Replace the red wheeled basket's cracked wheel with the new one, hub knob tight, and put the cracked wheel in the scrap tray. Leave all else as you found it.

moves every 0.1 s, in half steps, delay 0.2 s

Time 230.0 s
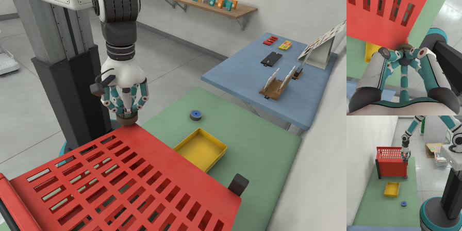C542 R472588350500600500471500596022t500481646i518494645m512516645r489516645l482494645e441444405

R497496502500518500500t500499500r499500500l499499500
R498498501500532500500i500500499m500501500r499500500
R498498501500562500500t500499499i501500499m501501499r499501499l498500499
R499498503500588500500t500496499i504499499m502503499r498503499l497499499
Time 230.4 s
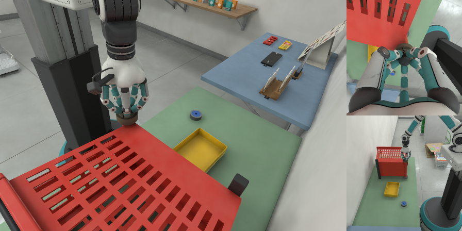C542 R472587350500600500480500598026t500479646i520493646m513517646r488517646l481494646e441444405

R498498504500602500500m502503499r498503499
R498498501500604500500t500497500i503499500m501502500r499502500
R498498501500604500500t500498501i502500501m500501501r499501501l498499501
R498500501500604500500i501500501m500501501r499501501l498499501
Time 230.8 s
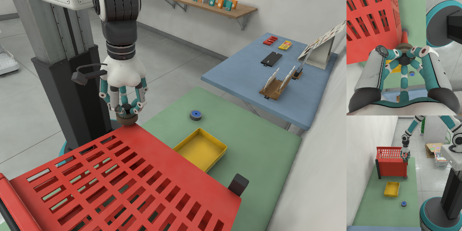C542 R472587350500600500537500593031t500476645i522492645m514519645r486519645l478493645e441444405

R498500501500604500500i501500501r499501501
R498498501500604500500t500499500m501501501l498500501
R498498501500606500500t500499500l499500501
R498498501500606500500
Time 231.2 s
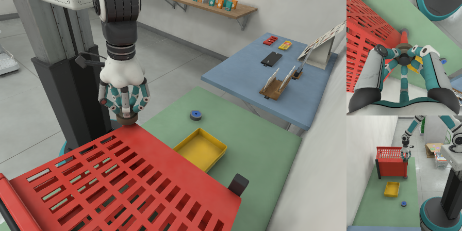C542 R472588350500600500591500541035t500474646i525492646m515521646r485521646l476492646e441444405

R498498501499604498500
R498498501499604498500
R497498502500604500500
R498498501500604500500
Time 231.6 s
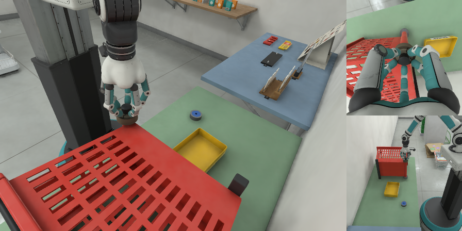C542 R472587350500600500594500465036t500473646i525492646m516521646r485521646l475492647e441444405

R499498503500604500500
R499498503500604500500
R498498501500604500500
R498498501499606498500
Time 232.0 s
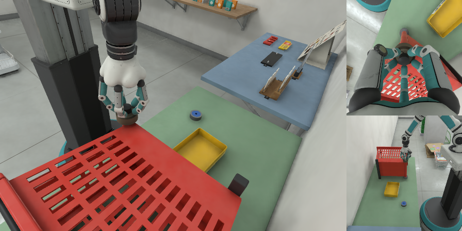C542 R472587350500600500543500410036t500473646i525492646m516521647r485521646l475492647e441444405

R498498501499606498500
R498498501500604500500
R498498501500604500500
R498498501500604500500
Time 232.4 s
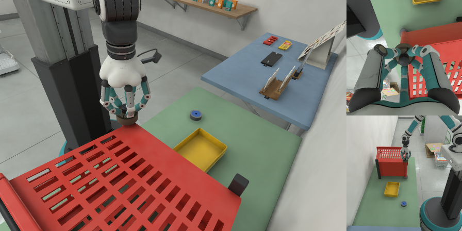C542 R472587350500600500467500405036t500473646i525492646m516521647r485521646l475492647e441444405

R497498502500604500500
R497498502499604498500
R498498501499604498500
R498498501500604500500
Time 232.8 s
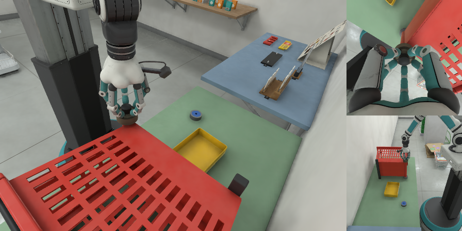C542 R472587350499600500411500455036t500473646i525492646m516521647r485521646l475492647e441444405

R499500503500606500500
R499498503500606500500
R498498501500604500500
R498498501500576500500
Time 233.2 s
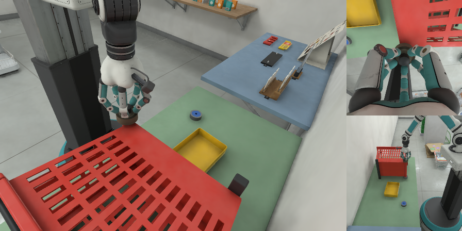C542 R472587350500600500405500530036t500473646i525492646m516521647r485521646l475492647e441444405

R498498501500536500500
hold
R498498501
hold
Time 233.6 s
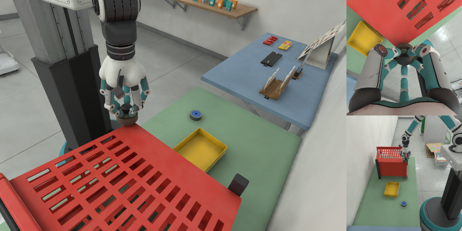C542 R472587350500600500434500575036t500473646i525492646m516521647r485521646l475492647e441444405

hold
hold
R499500503
hold
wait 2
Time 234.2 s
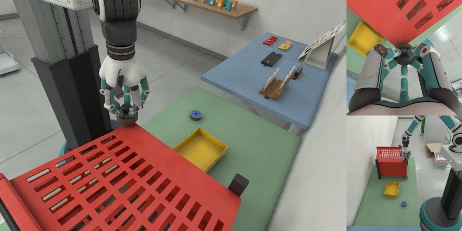C542 R472588350500600500434500575036t500473646i525492646m516521647r485521646l475492647e441444405

R498498501500496500500t500503500i497501500m498497500r501498500l504501500
R498498501500494500500t500504500i496501500m497496500r502497500l505501500
R498500501500492500500t500504500
R497500502500488500500t500504500i496501500m497496500r502497500l505501500
R498498501499480498500t500504500i496501500r502497500l503501500
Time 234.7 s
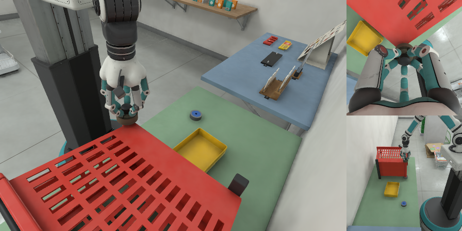C542 R472588350500600500432500573033t500476646i523492646m514520647r486520646l477493647e441444405

R498496501499468498500t500502499i497501499m498497498r502498499l503501498
R498498501500440500500t500506497i491503495m494491495r506492496l510504495
R498498501500412500500t500510494i484505490m490486490r509488491l516506490
R498496501500398500500t500512493i482505489m489485489r510486490l518507489
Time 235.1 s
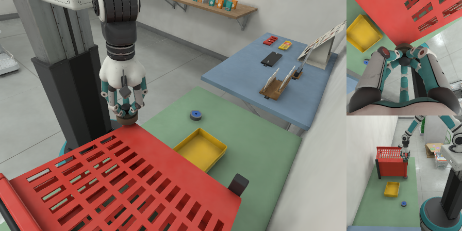C542 R472588350500600500422500562026t500479646i520494647m512517647r487517646l481493647e441444405

R498496501500396500500t500512493i482505489m489484488r511486489l519507488
R498494501500394500500m489484490r511486491l518507489
R498494501500394500500
R498494501499396498500
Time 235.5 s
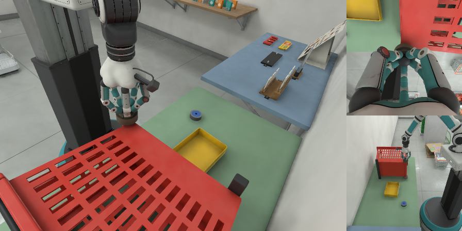C542 R472588350500600500400500497022t500481645i518494645m511516645r488515645l483494646e442444404

R499494503499396498500r511486490
R499494503500396500500
R499496503500396500500
R499496503500396500500
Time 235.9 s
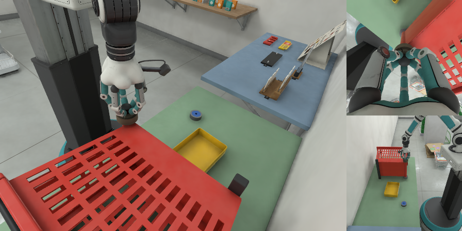C542 R472588350500600500430500428022t500481645i518494645m511516646r489515645l483494646e441444405

R498494501500396500500
R499494503500394500500
R499496503500394500500i482504490m490484489
R499496503500396500500
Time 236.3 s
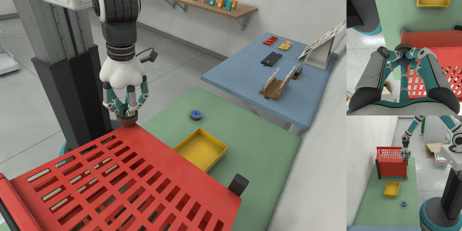C542 R472588350500600500500500400022t500481645i518494645m511515646r489515645l483494646e441444405

R499494503500396500500
R499494503500396500500
R499496503500396500500
R499494503500396500500
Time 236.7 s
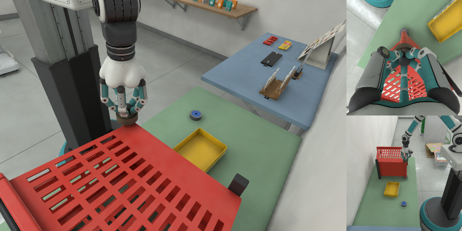C542 R472588350500600500570500428022t500481645i518494645m511515646r489515645l482494646e441444405

R499494503500396500500
R498496501500394500500
R497494502500394500500
R497494502498396501500
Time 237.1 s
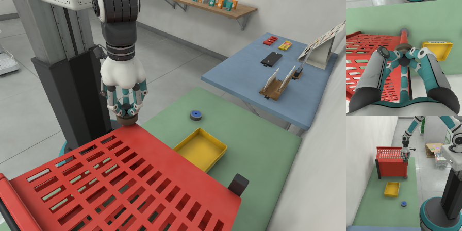C542 R472588350500600500600500497022t500481645i518494645m511515646r489515645l482494646e441444405

R498496501498396501500
R499494503500396500500
R498494501500396500500
R498496501500396500500
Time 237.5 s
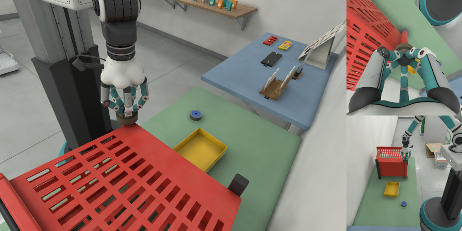C542 R472588350500600500574500568022t500481645i518494645m511515646r489515645l483494646e441444405

R498494501500394500500
R498494501500396500500
R498496501500422500500t500512494i482503490m489485489r510486490
R498494501499464498500
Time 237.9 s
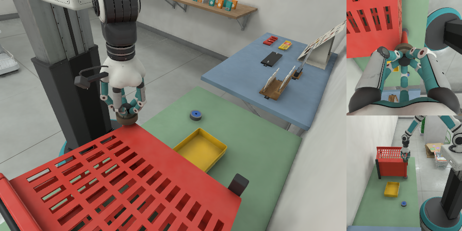C542 R472588350500600500505500600022t500481645i518494645m511515646r489515645l483494646e441444404

Rt500509495i485502492m491487491r508489492l515506491
Rt500507496i488502494m493490493r507491494l512505493
R498496501498500501500l511505494
R498496501498502501500t500504498i494501497m496495497r503496497l506502497
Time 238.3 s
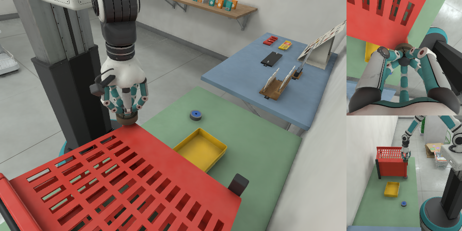C542 R472588350500600500471500596022t500480645i518493645m511515646r489515645l482494646e441444405

R498496501500506500500t500501500i499500500m500499500r500499500l501500500
R498496501500508500500t500499500i501500500m500501500r499500500l499500500
R498496501500508500500
R498498501500514500500t500499499i501500499m500500499r500500499
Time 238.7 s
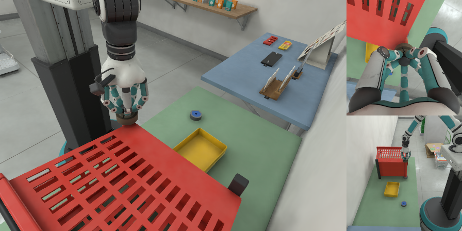C542 R472588350500600500473500596024t500480645i519493646m512516646r488516645l482494646e441444405

R498498501500524500500t500499499m500501499r499501499l499499499
R498498501500550500500t500497500i503499499m502502499r498503499l497498499
R499498503500580500500i503499500
R499498503500600500500i502499500m501502500l498499500
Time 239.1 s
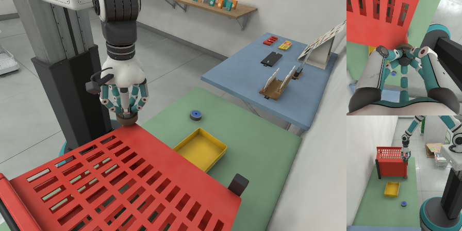C542 R472588350500600500484500599027t500478645i520493645m513517646r487517645l480494646e441444405

R497498502500606500500i502500501m501503501r499501501l497500501
R497498502500608500500t500498501i502500501r499501502
R498498501500608500500m501502501r499502502
R498498501500608500500t500498501l498500501
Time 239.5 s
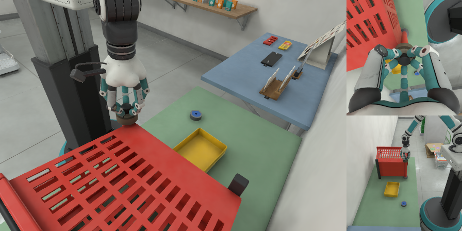C542 R472587350500600500549500587032t500476645i523492645m514519646r486519645l478492645e441444405

R498498501499608498500
R499498503499606498500
R499498503500606500500
R498500501500608500500i501500501
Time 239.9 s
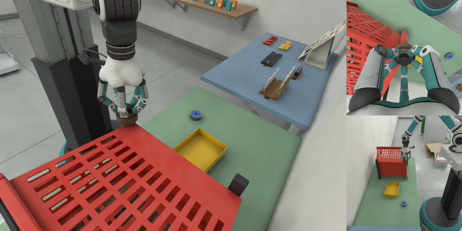C542 R472587350500600500597500526036t500474646i524492646m515521646r485521647l475492647e441444405

R498500501500608500500
R498498501500608500500
R498496501500606500500
R498498501500606500500
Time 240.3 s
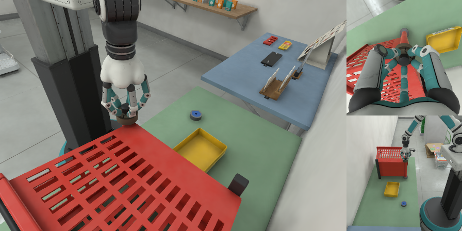C542 R472588350500600500586500450036t500474646i525492647m515521646r485521647l475492647e441444405

R498498501499608498500
R498498501499608498500
R497498502500608500500
R498498501502606499500
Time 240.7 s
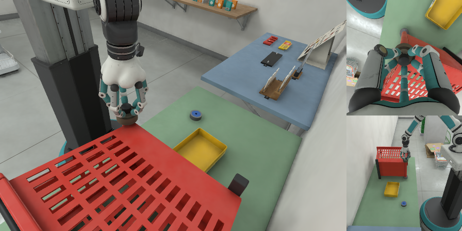C542 R472587350500600500525500403036t500474646i525492647m515521646r485521647l475492647e442444405

R498498501500606500500
R498498501500608500500
R499498503499608498500
R498498501499608498500
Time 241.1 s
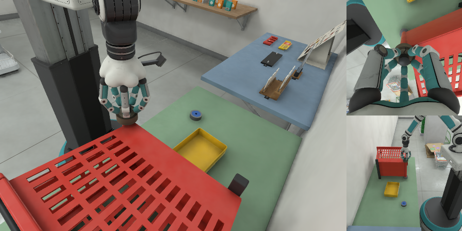C542 R472587350500600500449500414036t500474646i525492647m515521646r485521647l475492647e441444405

R498498501500606500500
R498500501500606500500
R499500503500608500500
R498498504500608500500
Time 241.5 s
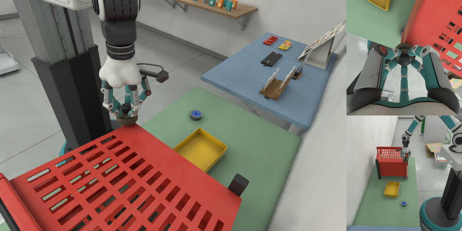C542 R472587350500600500403500477036t500474646i525492647m515521646r485521647l475492647e441444405

R498496501500606500500
R498498501500580500500
R498498501500538500500
hold
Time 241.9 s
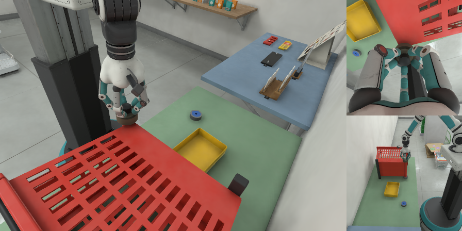C542 R472587350500600500415500553036t500474646i525492647m515521646r485521647l475492647e441444405

hold
Ri499500500l501500500
R498498501500496500500t500503500i495501500m498497500r502497500l504501500
R498498501500492500500t500505500i494502500m497496500r503496500l505501500
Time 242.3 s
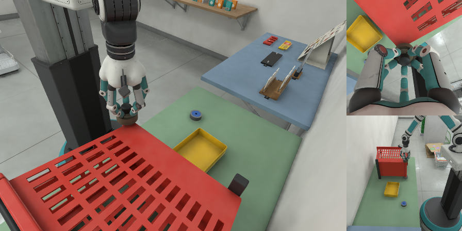C542 R472587350500600500425500566036t500474646i525492647m515521646r485521647l475492647e441444405

R498500501500490500500i494502500r503496500l505501500
R498500501500488500500t500505500m497496500r503496500l505501500
R498498501500482500500t500502499i495502498m498497498r502497498l504502498
R498498501500468500500t500506497i489503494m494492495r506492495l510503495
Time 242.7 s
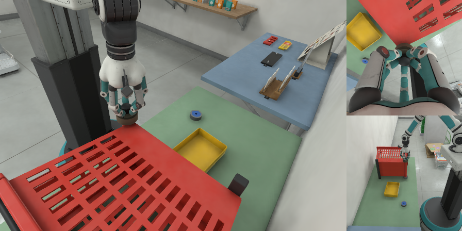C542 R472588350500600500421500562027t500478646i520494647m513518647r487518647l479493647e441444405

R499498503499438498500t500509495i485505491m492488492r509488492l514505492
R499496503499408498500i485504492r508489493
R498496501500396500500i485504492m493488493r509489493l513505492
R498496501500394500500t500510495i483505491m492487492r510487492l515506491
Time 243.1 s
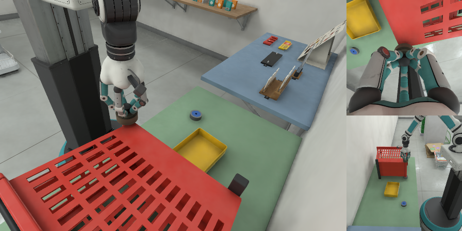C542 R472588350500600500405500531023t500481645i519494646m511516646r488516646l482493646e441444405

R499494503500392500500t500511494i481506489m491485490r511486490l517507489
R498494501500392500500t500512493i480506488m490484489r511485489l518507489
R498496501500392500500
R498494501500392500500t500511494
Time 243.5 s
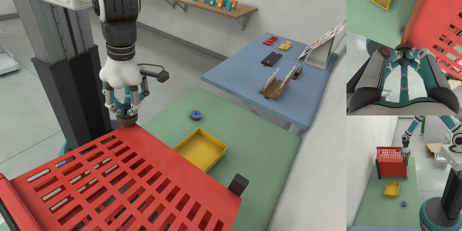C542 R472588350500600500411500454022t500481645i518494646m511516645r489516646l482494646e441444405

R498494501500394500500i481506488
R498494501500394500500
R498494501500392500500
R498494501500392500500
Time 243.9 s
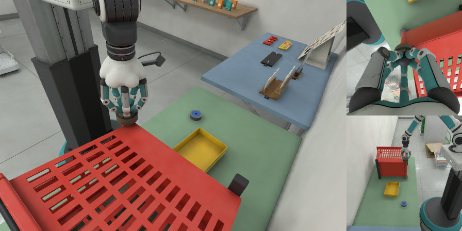C542 R472588350500600500469500405022t500481645i518494646m511516645r489515645l482493646e441444405

R498494501500392500500
R498494501500394500500
R498494501500394500500
R498494501500392500500
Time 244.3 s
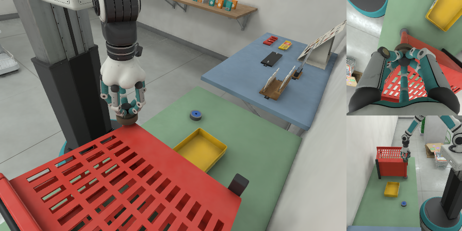C542 R472588350500600500547500412022t500481645i518494646m511516645r489515645l482493646e441444405

R498494501500392500500
R499494503500392500500
R499492503500392500500
R498492501500394500500
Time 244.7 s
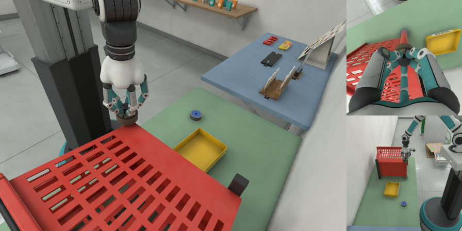C542 R472588350500600500596500471022t500481645i518494646m511516645r489515645l482493646e441444405

R498492501500394500500m491484490l517508489
R499492503499392498500
R499492503499392498500
R498490501500392500500
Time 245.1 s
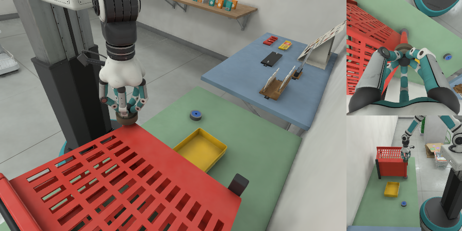C542 R472588350500600500588500548022t500481645i518494646m511516645r489515645l482494646e441444405

R498490501498392501500
R499490503500394500500
R499492503500394500500
R497500502500400500500
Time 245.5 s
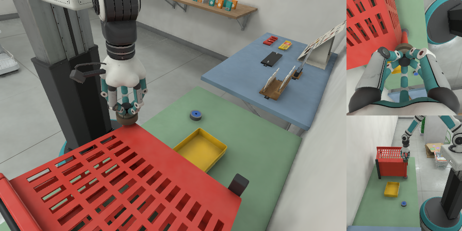C542 R472587350500600500528500596022t500481645i518494646m511515645r489516645l482494645e441444405

R498500501500436500500
R497500502500476500500
Rt500509495i484507490m492487492r508488492l514506492
Rt500507496i487506493m494490494r506490494l511505494
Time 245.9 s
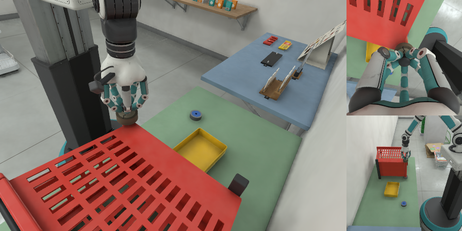C542 R472586350500600500471500596022t500481645i518494646m511515645r489516645l482494645e441443405

R499494503
R499482503
R503470508m493490494
R517468527
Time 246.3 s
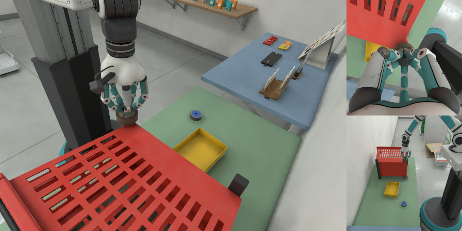C542 R472586350500600500470500596022t500481645i518494646m512515645r489516645l482494646e441443405

R534474552
R547490575
R553510583
R548538579
